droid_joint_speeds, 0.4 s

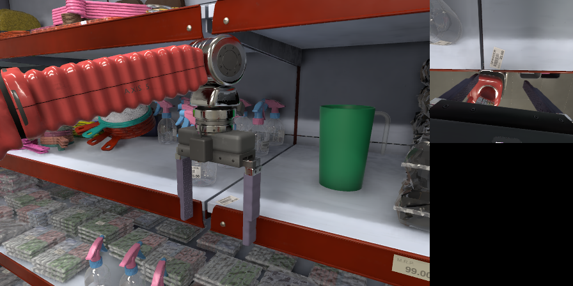R joints 15 -16 94 0 102 -15, 325 -82 -16, 0 0 -100, 0 -100 0, 128. Camera -36 -372 227, 76 61 -21, 62 -78 -1

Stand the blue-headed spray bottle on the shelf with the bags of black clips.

[0.03, -0.05, 0.00, 0.03, -0.04, -0.07, 0.23]
